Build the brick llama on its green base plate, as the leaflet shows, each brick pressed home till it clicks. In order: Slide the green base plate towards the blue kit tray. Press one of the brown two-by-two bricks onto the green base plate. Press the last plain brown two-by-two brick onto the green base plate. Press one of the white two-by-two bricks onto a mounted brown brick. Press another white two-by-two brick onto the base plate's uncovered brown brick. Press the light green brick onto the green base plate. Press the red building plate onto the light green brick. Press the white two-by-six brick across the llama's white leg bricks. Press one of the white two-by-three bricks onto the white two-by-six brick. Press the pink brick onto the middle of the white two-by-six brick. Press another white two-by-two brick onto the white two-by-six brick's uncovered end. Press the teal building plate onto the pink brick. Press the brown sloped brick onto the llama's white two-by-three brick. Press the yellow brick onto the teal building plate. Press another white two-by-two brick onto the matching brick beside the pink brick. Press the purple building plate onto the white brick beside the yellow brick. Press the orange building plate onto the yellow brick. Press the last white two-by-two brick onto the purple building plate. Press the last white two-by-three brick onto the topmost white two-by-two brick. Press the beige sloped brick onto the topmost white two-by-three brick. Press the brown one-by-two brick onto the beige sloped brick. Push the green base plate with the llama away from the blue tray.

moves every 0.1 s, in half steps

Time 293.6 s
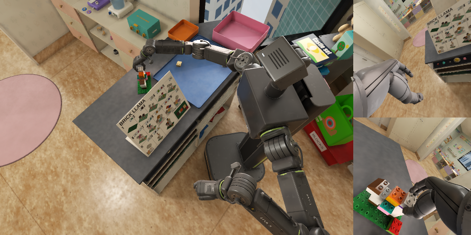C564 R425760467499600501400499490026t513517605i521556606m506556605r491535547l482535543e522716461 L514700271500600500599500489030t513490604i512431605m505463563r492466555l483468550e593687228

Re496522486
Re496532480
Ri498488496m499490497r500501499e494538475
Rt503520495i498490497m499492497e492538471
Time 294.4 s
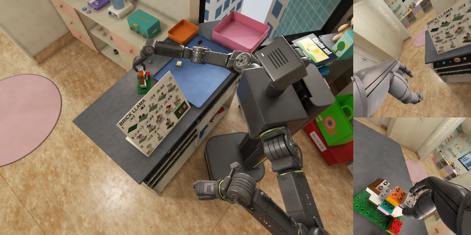C564 R425760467499600501400500490030t513515605i520557605m506557605r492535547l482535543e521722456 L514700271500600500599500489030t513490604i512431605m505463563r492466555l483468550e593687228

R503484501t500499500i500502500m500503500
R507466501t500496500i500505500m500505500r500500501
R535450507t500491499i500511500m500510500r500500503l500498502
R573446514t500490500i500514500m499513500r500499503l500498504
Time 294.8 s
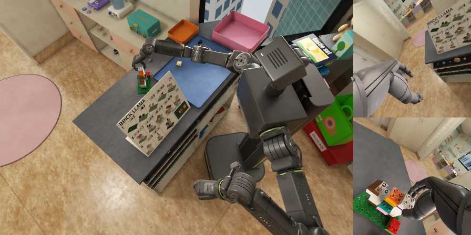C564 R426756467499600501400499490039t513512605i521563606m506563605r492535548l482534543e522721458 L514700271500600500599500489030t513490604i512431605m505463563r492466555l483468550e593687228

R613462521t500494500i499510500r500499506l500499503
R641484525r500499504l500500502e636502590
R654504526r500500504l500500501e652490586
R655514523r500500502l500500501e653498563
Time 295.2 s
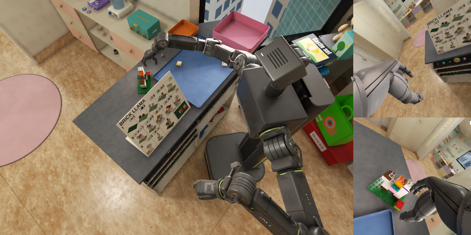C564 R447752472498600501400498491055t513505605i520572606m505573605r492534553l482533547e544722473 L514700272500600500599500489030t513490604i512431605m505463563r492466555l483468550e593687228

R655518521r500500502l500500501e649508539
R655522523498498496500l500500501e644528513
R657522527l500500501
R659524530498502496500l500500501e643542478
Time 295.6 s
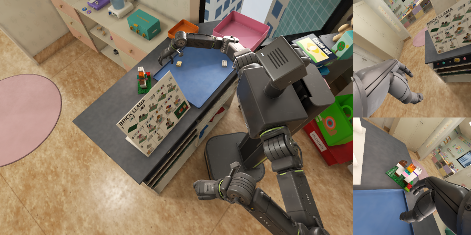C564 R473756475498600500401498490055t513506605i520572606m505573605r492534555l482533548e569727477 L514700271500600500599500489030t513490604i512431605m505463563r492466555l483468550e593686228

R659524532501504497500l501500501e645526473
R659524532501508497500l501500502e645520462
R659524532501510497500
R657524531498512496500
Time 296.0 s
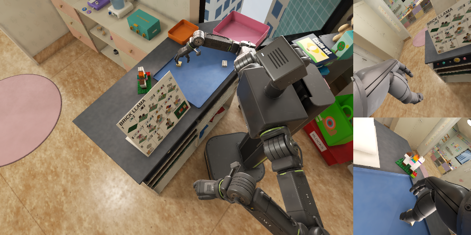C564 R499760480498600500400498494055t513506605i520572606m505573605r492534556l482533550e594732470 L514700272500600500599500489030t513490604i512431605m505463563r492466555l483468550e593687228

R659526530498512496500
R658526529501514497500
R658526529501514497500
R656526529501514497500e599504401
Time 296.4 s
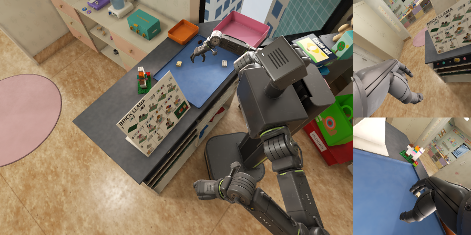C564 R525764485499600500400499501055t513506605i520572606m505573605r492534556l482533550e615734456 L514700272500600500599500489030t513490604i512431605m505463563r492466555l483468550e593687228

R657526531499514498500
R656526529499514498500
R653526528499514498500
R649524528499512498500
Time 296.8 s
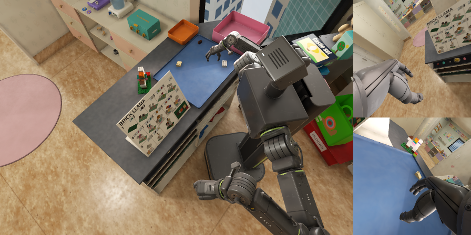C564 R551768490499600500400499509055t513506605i520572606m505573605r492534556l482533550e628733440 L514700271500600500599500489030t513490604i512431605m505463563r492466555l483468550e593686228

R625520523499508498500
R592516517499506498500
R552510510
R525506507
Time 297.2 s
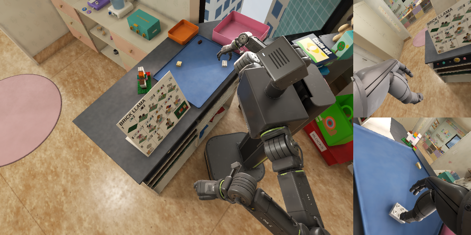C564 R568771493499600500401499513055t513506605i520572606m505573605r492534556l482533550e634731432 L515700271500600500599500489030t513490604i512431605m505463563r492466555l483468550e593687228

hold
hold
R500500500
hold
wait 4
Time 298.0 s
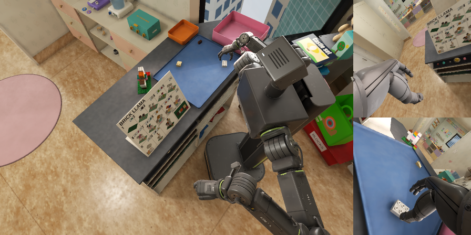C564 R569771493500600500401500513055t513506605i520572606m505573605r492534556l482533550e634730432 L514700271500600500599500489030t513490604i512431605m505463563r492466555l483468550e593687228

R501526502t500503500i500496500m500496500
R501552502t500504500m500495500
R501572502i500496500m500495500
R500570500t500504500i500496500m500495500
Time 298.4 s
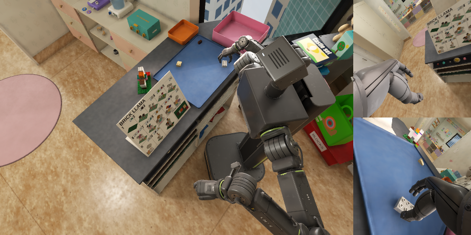C564 R570780493500600499401500513047t513509605i520568606m505568605r492534556l482533550e633733431 L514700271500600500599500489030t513490604i512431605m505463563r492466555l483468550e593687228

R500554500502500499500t500504500i500495500m500495500
R500536500t500504500i500495500m500495500
Rt500504500i500495500m500495500
Rt500504500i500494500m500495500
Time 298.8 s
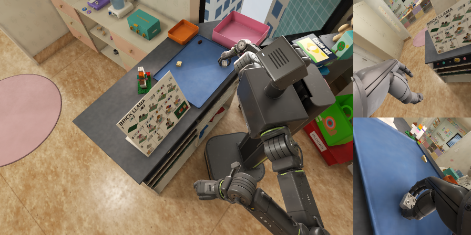C564 R570786493500600500401500513036t513513605i520562606m505562605r492534556l482533550e631736430 L514700271500600500599500489030t513490604i512431605m505463563r492466555l483468550e593687228

Rt500504500i500494500m500495500
Rt500505500i500494500m500495500
Rt500505500i500494500m500495500
Rt500501500i500499500m500497500
Rt500509498i500496498m500497498r500500499
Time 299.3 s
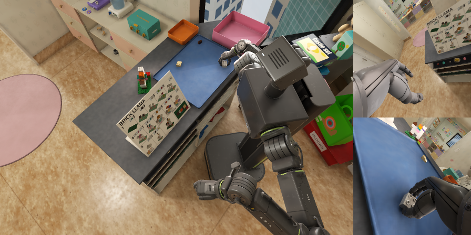C564 R570786493500600500401500513029t513516605i520557606m505557606r492534556l482533550e631736430 L514700271500600500599500489030t513490604i512431605m505463563r492466555l483468550e593687228

Rt501517496i499492497m500494497r500500497l500500498
Rt502523494i499489497m500491496
hold
Rt502522494i498488497m499490496r500500498l501500498
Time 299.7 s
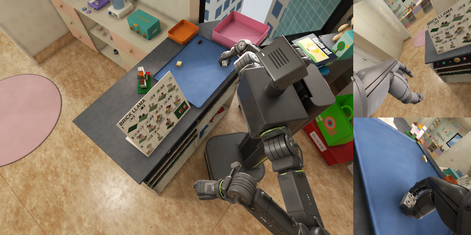C564 R570786493500600500401500513027t513518604i520557605m506557605r492534553l482533548e631736430 L514700271500600500599500489030t513490604i512431605m505463563r492466555l483468550e593687228

Rr500500498
Rr500500498l501500498e492510497
Re483526490
Rm500490497r500500498l500500498e472538486
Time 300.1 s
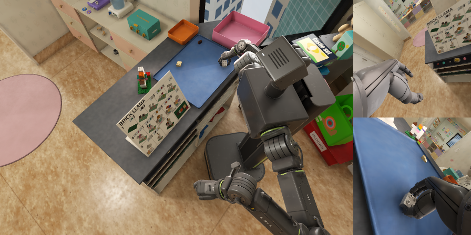C564 R570786493500600500401500513026t513518605i519557605m505557605r492534551l483533546e630737429 L514700271500600500599500489030t513490604i512431605m505463563r492466555l483468550e593686228

R500490500
R500472500e506492504
R497438499499498498500r500501498l500501498e525464518
R493400499e531450526
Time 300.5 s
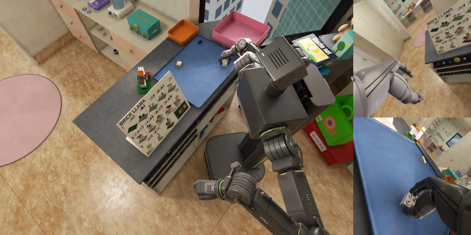C564 R570781493500600500401500513026t513518605i519556605m505557605r492534549l482533544e630738429 L514700271500600500599500489030t513490604i512431605m505463563r492466555l483468550e593687228

R469384489500496500500e522454532
R433390476
R396416464498494501500r499501499l500501499
R368444456498494501500
